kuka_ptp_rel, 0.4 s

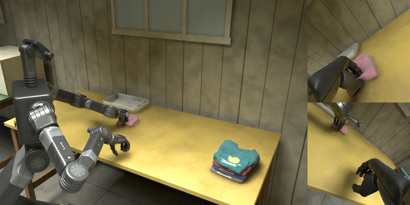R joints 19 63 -36 137 32 -58 38, 381 -193 48, 16 8 -98, 89 42 17, 30, tips 15 24 125, 21 69 126, 4 69 125, -12 70 121, -27 72 109. L joints 59 22 -76 94 3 -108 100, 548 160 23, 24 23 -94, -68 -65 -33, 11, tips 14 -30 125, 21 -56 126, 4 -57 126, -13 -53 122, -28 -54 110. Torso joints 266. Base. Camera -31 -1491 905, 40 83 -39, 90 -44 -2

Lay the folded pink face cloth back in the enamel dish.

R: GRIP(29.9)
L: PTP_REL {A1 0.04, A2 -0.06, A3 -0.56, A4 -0.15, A5 -1.03, A6 -0.05, A7 0.19}
L: GRIP(0.4)
L: SET_index({index_x 0.1, index_y -4.1, index_z 0.0})
L: SET_middle({middle_x -0.2, middle_y 5.0, middle_z 0.2})
L: SET_ring({ring_x -0.1, ring_y 4.4, ring_z 0.1})
L: SET_little({little_x -0.1, little_y 1.9, little_z 0.0})
